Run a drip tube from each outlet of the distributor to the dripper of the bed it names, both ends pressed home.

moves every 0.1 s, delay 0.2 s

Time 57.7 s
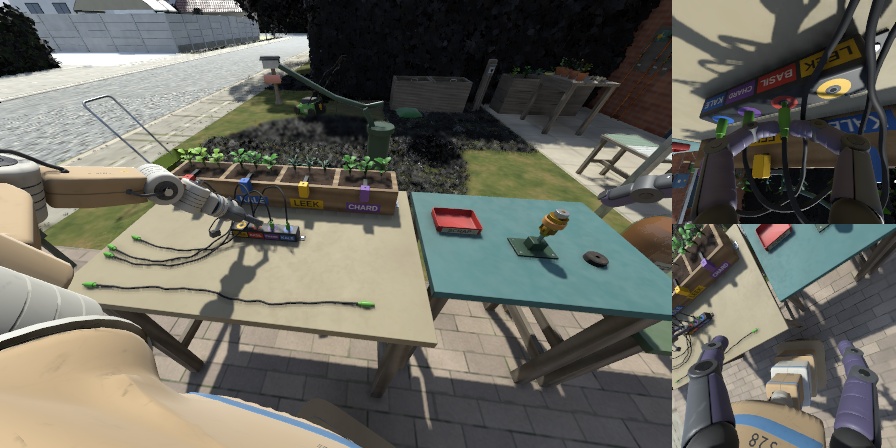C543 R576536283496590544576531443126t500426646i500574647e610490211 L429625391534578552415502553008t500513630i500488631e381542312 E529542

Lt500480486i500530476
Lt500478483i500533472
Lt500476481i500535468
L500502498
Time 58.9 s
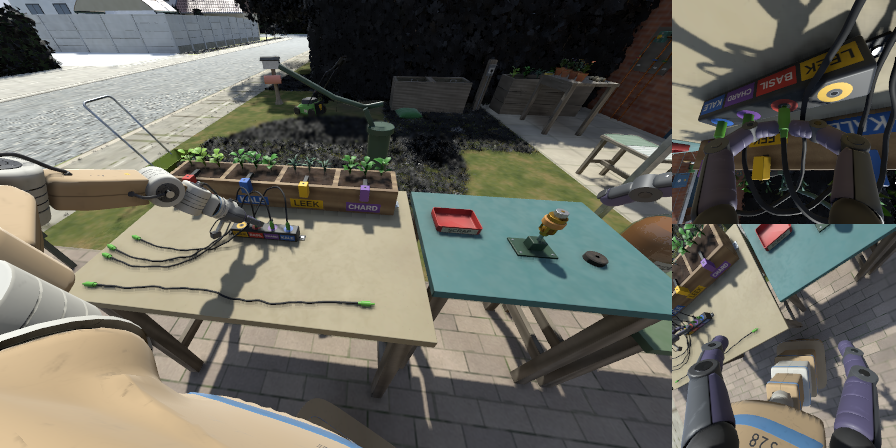C543 R576536283496590544576531443126t500426646i500574647e609490212 L429626392534578552415501553008t500512629i500488631e381544313 E529542

L499510497
L499510496
L499509496
L499508496
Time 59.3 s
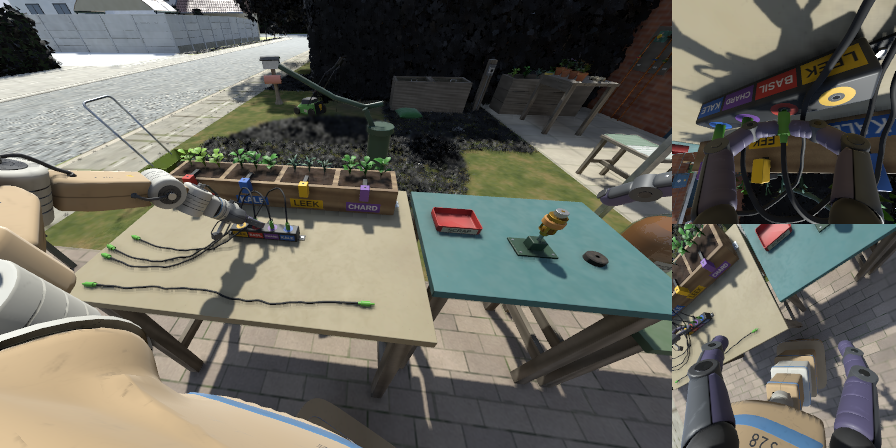C543 R576536283496590544576531443126t500426646i500574647e609490212 L429628392534578552415501553008t500512630i500488631e382544313 E529542

L499509496
hold
hold
hold
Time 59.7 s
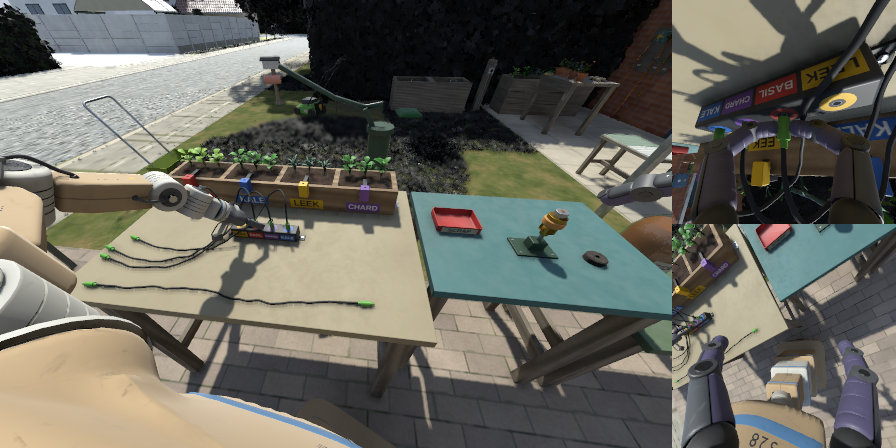C543 R576536283496590544576531444126t500426646i500574647e609490212 L429629392534578552415501553008t500513630i500488631e382544314 E529542

hold
L500502497
L500500497t500481486i500530476
L500499497t500494495i500513491
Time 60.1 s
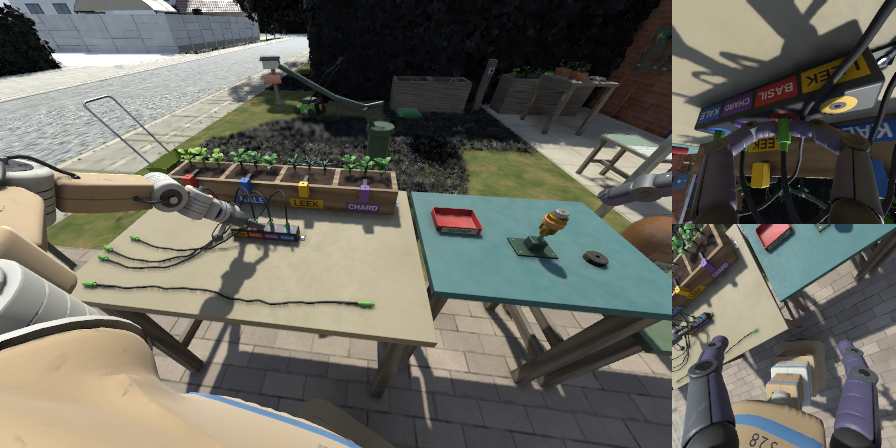C543 R576536283496590544576531443126t500426646i500574647e609490212 L429629392534578552415501553008t500513630i500488631e382544314 E529542

L500498497t500506500i500495499
Lt500509501i500490500
L500497498t500509501i500488501
L500493499t500507501i500492501
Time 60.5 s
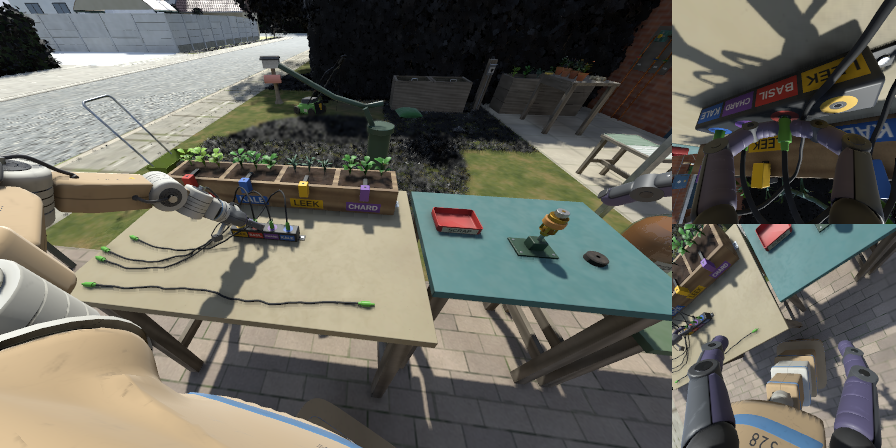C543 R576536283496590544576531443126t500426646i500574647e609490211 L429629391534579552415502553012t500516629i500487629e382544313 E529542

L500489499t500505500i500498500
L500486498
L500485498t500499500
L501489499t500497500
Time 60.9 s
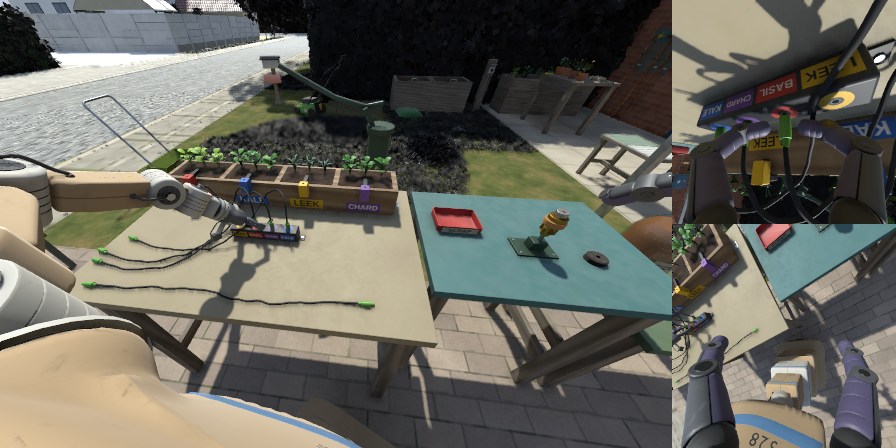C543 R576536283496590544576531443126t500426646i500574647e609490211 L429627391534579552415502553030t500524630i500478631e381544312 E529542

hold
hold
hold
hold
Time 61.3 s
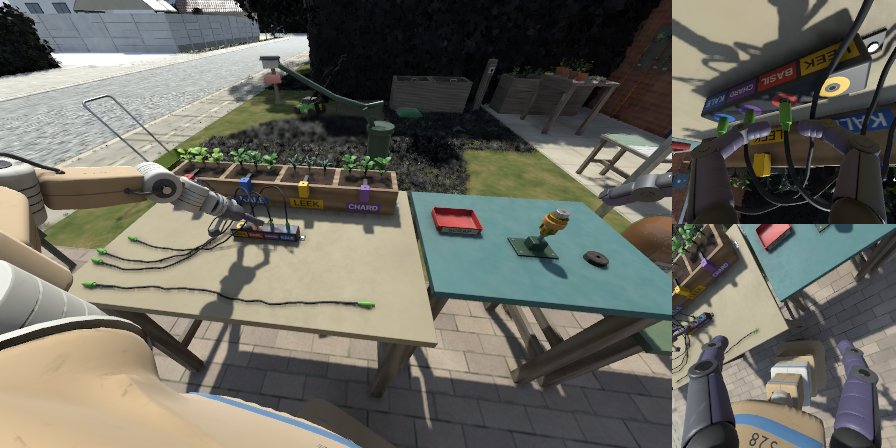C543 R576536283496590544576531443126t500426646i500574647e609490211 L429624391534579552415502553027t500522630i500478631e380543311 E529542

hold
L500499500t500499500i500502500
L500501501t500498499i500504498
L501501501t500490495i500516492
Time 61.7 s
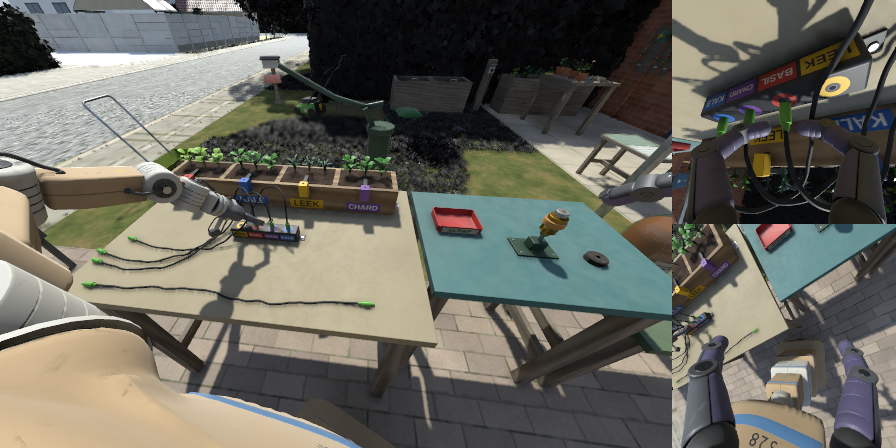C543 R576536283496590544576531443126t500426646i500574647e609490211 L429624391534579552415502553027t500522630i500479631e380543311 E529542

Lt500497499i500505498
L500498499t500490495i500515493
Lt500503503i500494505
hold
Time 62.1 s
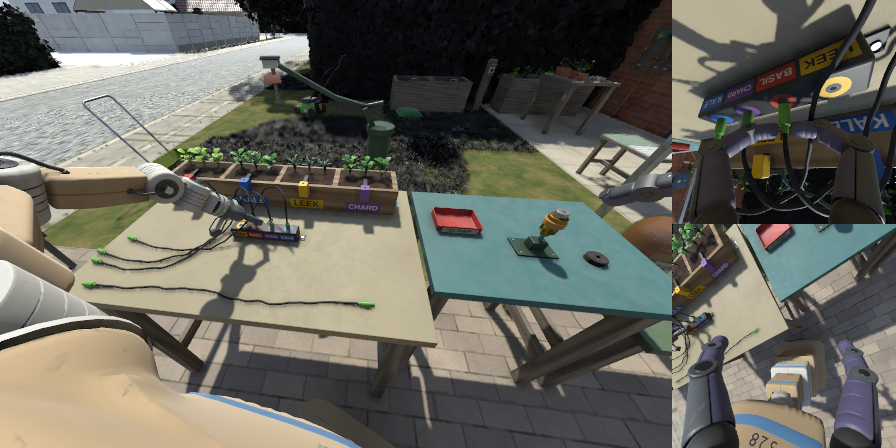C543 R576536283496590544576531443126t500426646i500574647e609490211 L430624392534579552415502553011t500516628i500488626e381543312 E529542

Lt500504503i500492505
Lt500495501i500503502
Li500505500
Lt500494499i500506499
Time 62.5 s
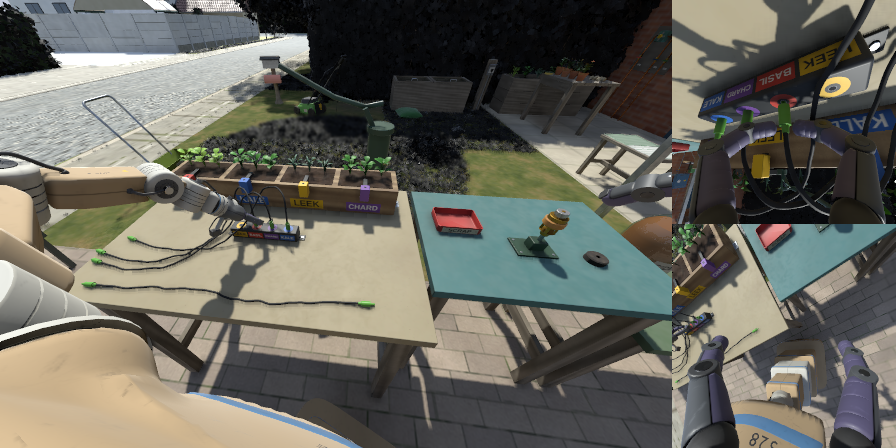C543 R576536283496590544576531443126t500426646i500574647e609490211 L429624392534579552415502553019t500518630i500483631e381543312 E529542

Lt500501499i500506499
Lt500493495i500513492
Lt500484489i500525481
Lt500475481i500533468
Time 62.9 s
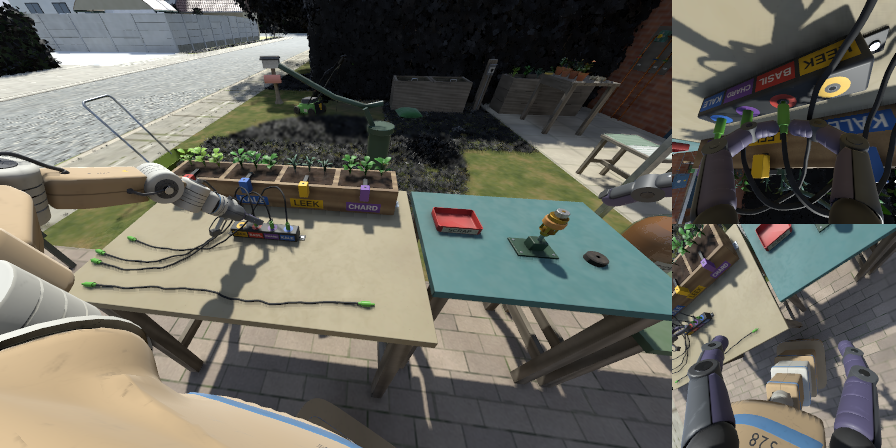C543 R576536283496590544576531443126t500426646i500574647e609490211 L429624392534579552415502553010t500514630i500488631e381543312 E529542

Lt500476482i500532470
L500498498502500499500t500479485i500529475
L500498497505500498500t500482488i500526480
L500498496506500498500t500486491i500522485
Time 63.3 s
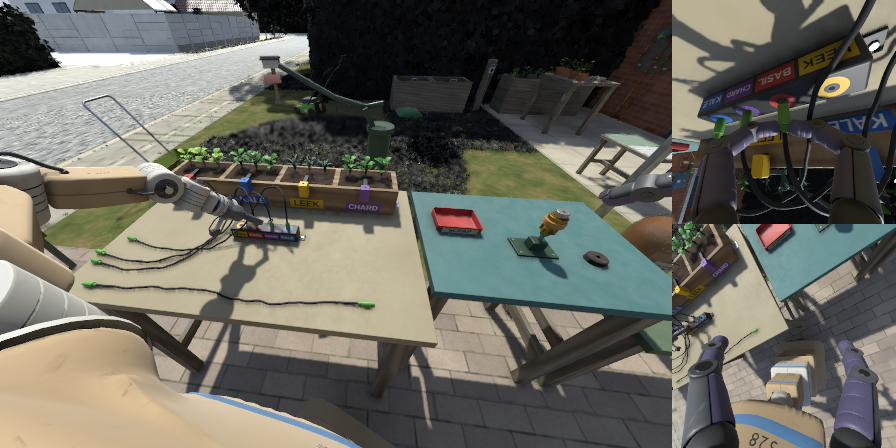C543 R576536283496590544576531443126t500426646i500574647e609490211 L429624392534578552415502553008t500512630i500488631e381543311 E529542

hold
hold
Lt500487492i500520487
hold
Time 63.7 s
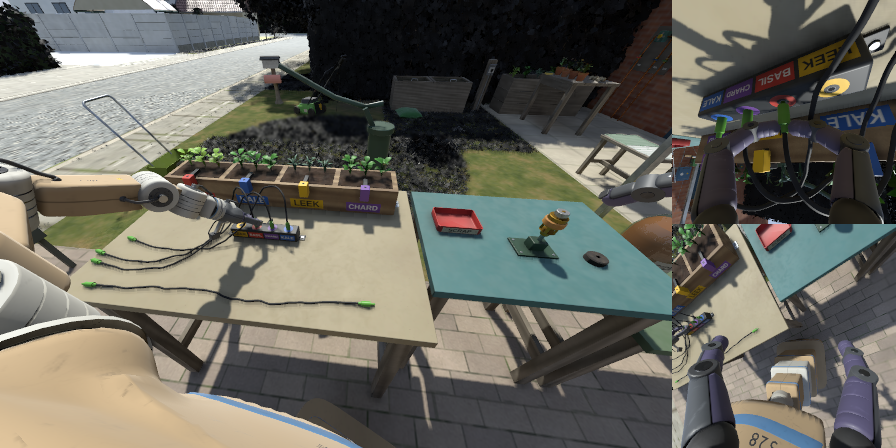C543 R576536283496590544576531443126t500426646i500574647e610490211 L429624391536575556415500553008t500512630i500488631e379544309 E529542

L501500499t500483489i500525482
L501502499t500481487i500528478
L501504498t500479484i500530474
L501506498t500477482i500533471
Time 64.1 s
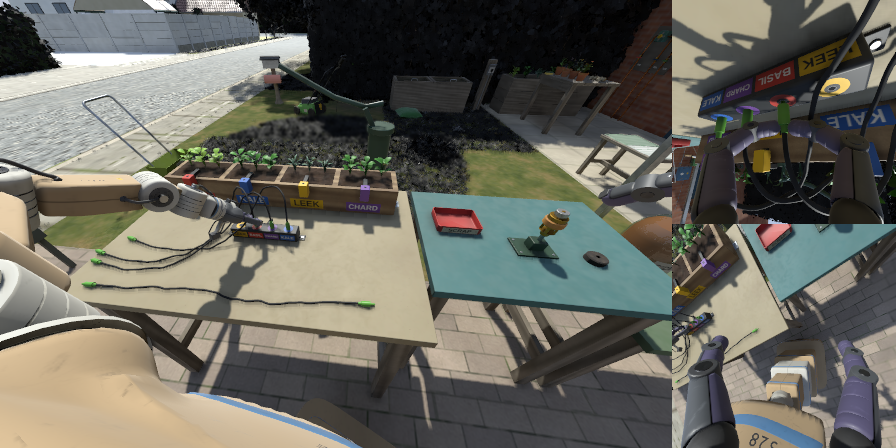C543 R576536283496590544576531443126t500426646i500574647e609490211 L429624392536574557415500553008t500512630i500488631e379544310 E529542

L500507498t500475480i500535467
L499507498
L499508497
L499509497
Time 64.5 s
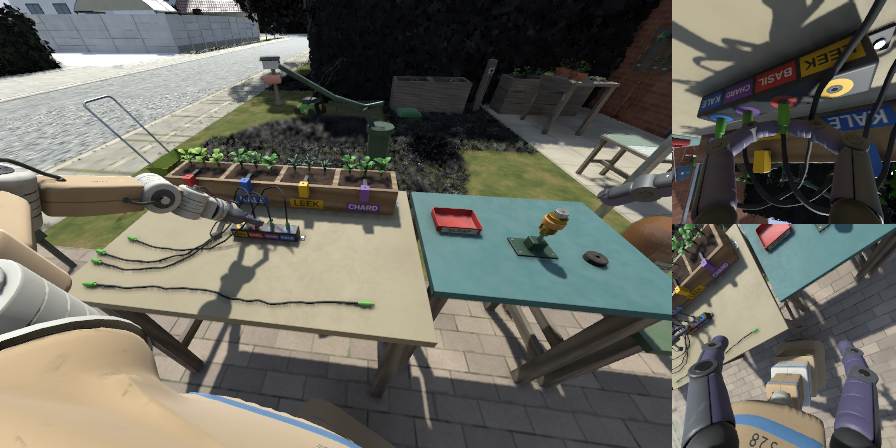C543 R576536283496590544576531443126t500426646i500574647e609490212 L430625392536574557415500553008t500512630i500488631e379544311 E529542

L499510497
L498510497
L498511497
L499509498
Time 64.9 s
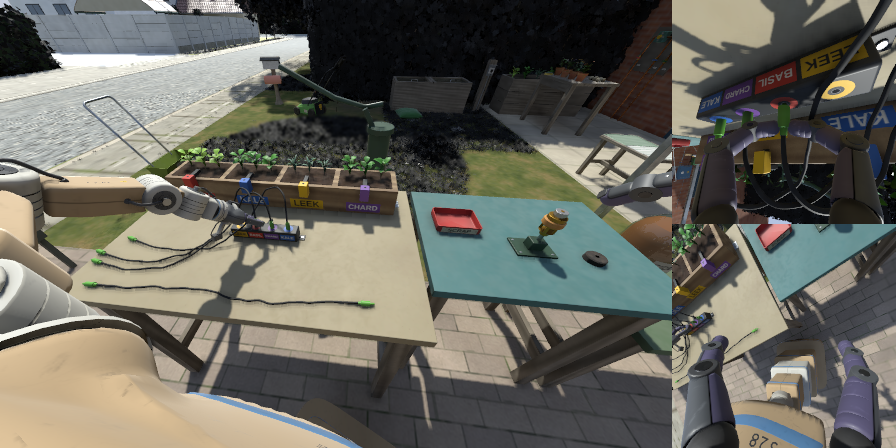C543 R576536283496590544576531444126t500426646i500574647e609490212 L429626392536574557415500553008t500512630i500488631e380545311 E529542

L499511497
L499512497
L499513497
L499515497
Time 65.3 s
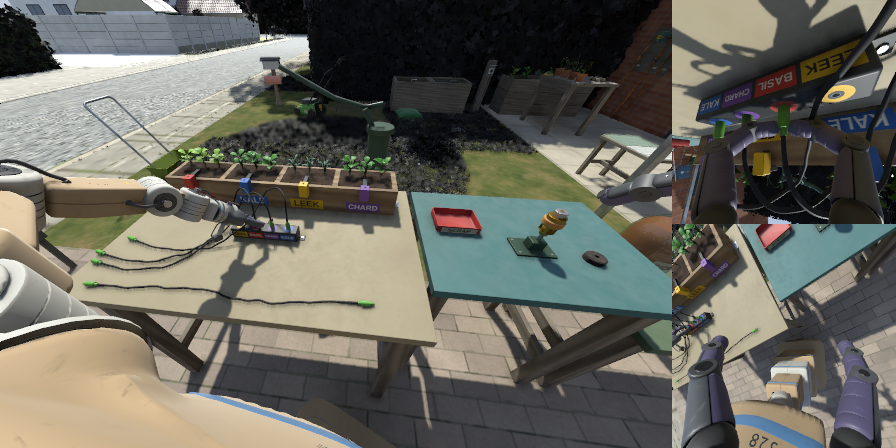C543 R577536283496590544576531444126t500426646i500574647e609490213 L429626393536573557415500553008t500512630i500488631e380545312 E529542

L499516497
hold
hold
L499509497
L499503497
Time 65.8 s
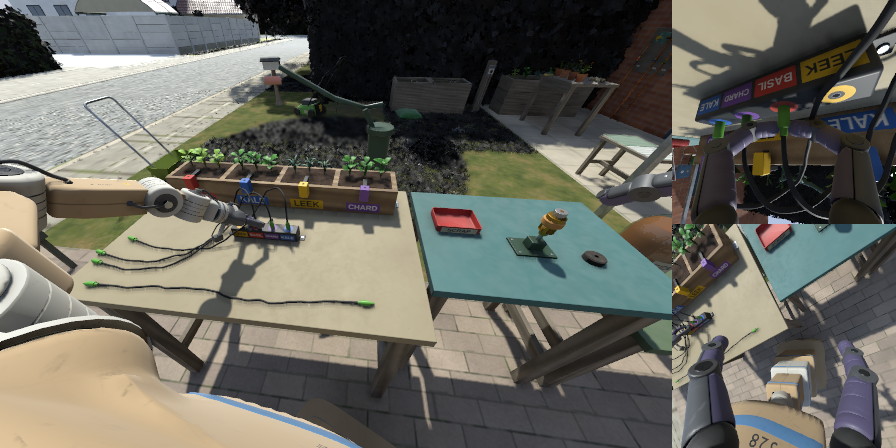C543 R577536283496590544576531444126t500426646i500574647e609490213 L429627393536573558415500553008t500512630i500488630e380545312 E529542

L499499497
L499496497
L499495497
Lt500476481i500534470
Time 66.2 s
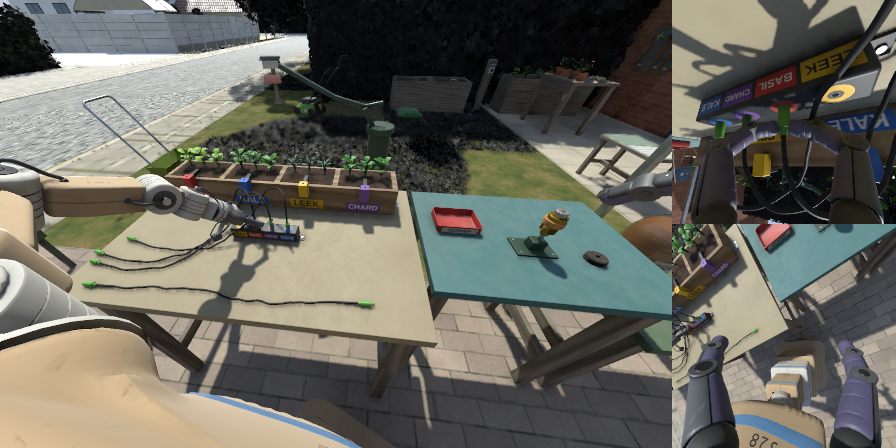C543 R576536283496590544576531443126t500426646i500574647e609490211 L429626392536575556415500553008t500512631i500488631e380545310 E529542

Lt500479484i500531475
Lt500482487i500528480
Lt500485490i500523485
Lt500486491i500521486
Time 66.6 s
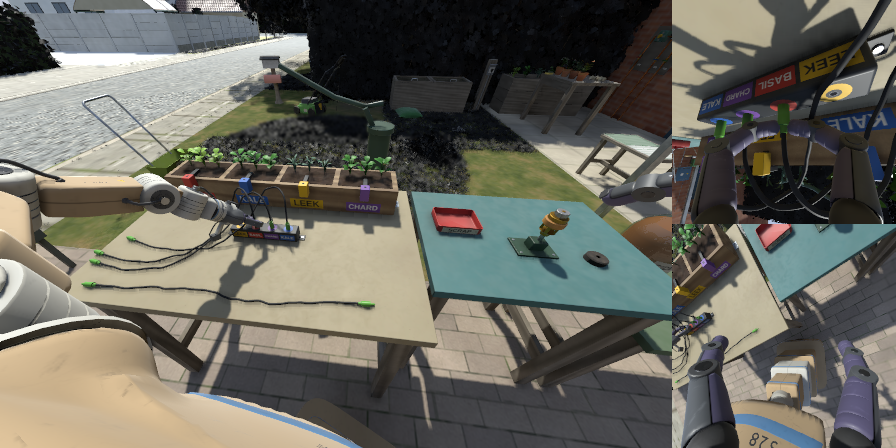C543 R576536283496590544576531443126t500426646i500574647e609490211 L429626391536575556415500553008t500512631i500488632e379544310 E529542

L500498499t500488492i500519488
L500499499t500496495i500509493
Lt500505498i500496498
Lt500508499i500492499
L499495495t500509500i500490500
L497489490i500493500
L499478481496496498500t500502500i500498500
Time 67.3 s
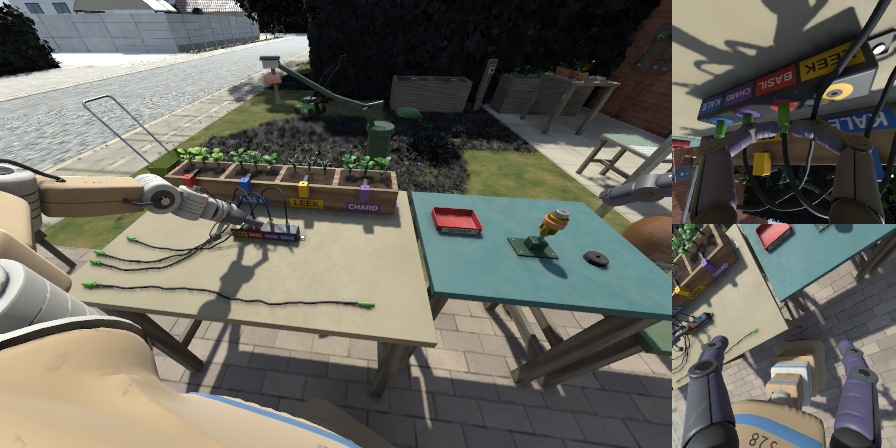C543 R576536283496590544576531443126t500426646i500574647e609490211 L429626391536575556415500553018t500518630i500484630e379544309 E529542

L503466472489491494500
L511461465482486491500t500499500
L520460462477481489500
L529465463475479488500
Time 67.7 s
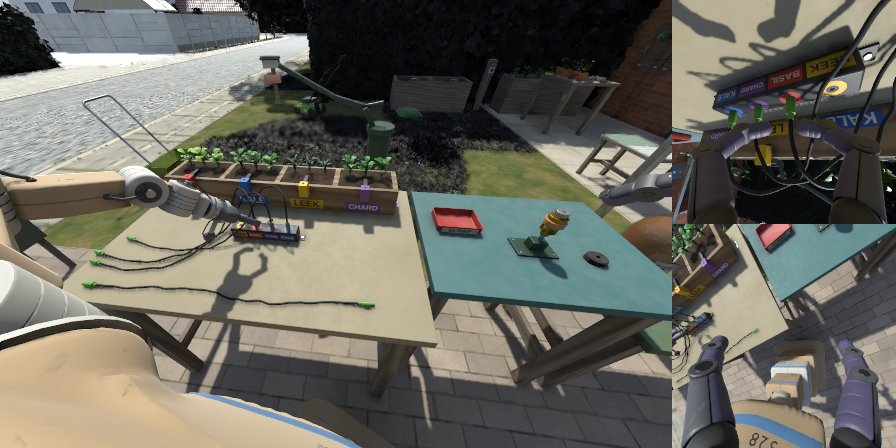C543 R576536283496590544576531443126t500426646i500574647e610490211 L429616383535578552411510545025t500521630i500480631e374543303 E529542

L536470464473478487500
L541476464473477487500
L544482464473477487500
L546488465473478487500e519487520
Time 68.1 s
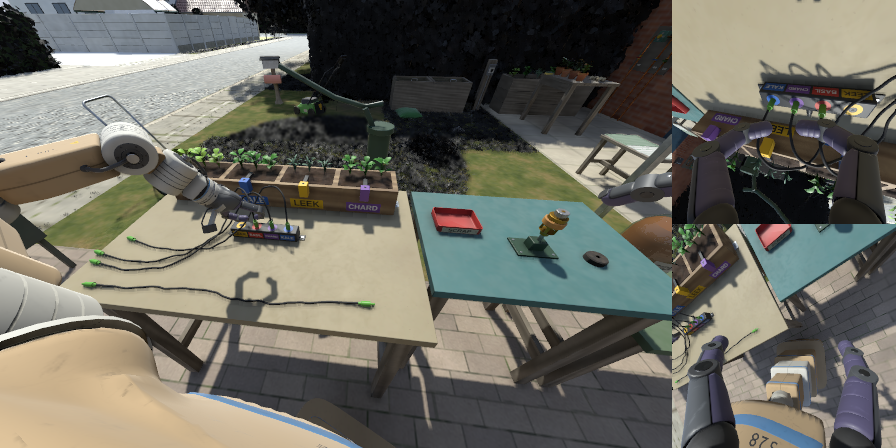C543 R576536283496590544576531443126t500426646i500574647e609490211 L442603368537586534407536509025t500521630i500480631e378539308 E529542

L548494465473479487500
L549499466473478487500
L548505467474478486500
L547510468474478486500
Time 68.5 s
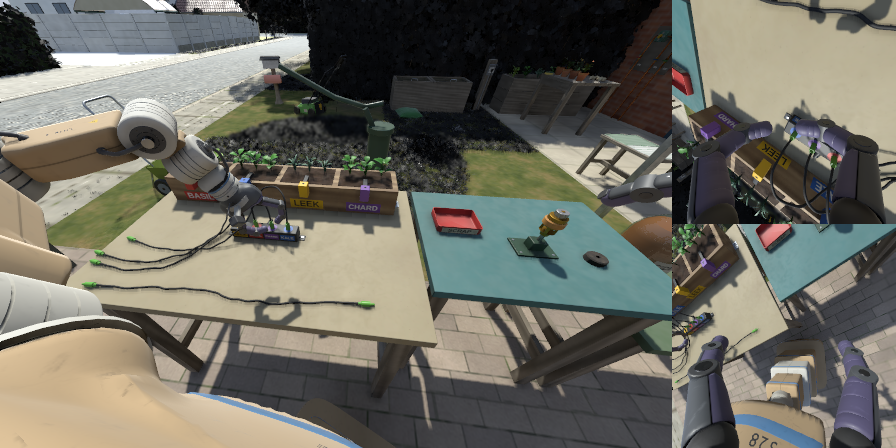C543 R576536283497590544576531443126t500426646i500574647e609490211 L461600353545588515419547465024t500521630i500480631e384536316 E529542

L547515468474479486500
L547521468473478486500
L545526470473478486500
L541531472474477486500e514523510
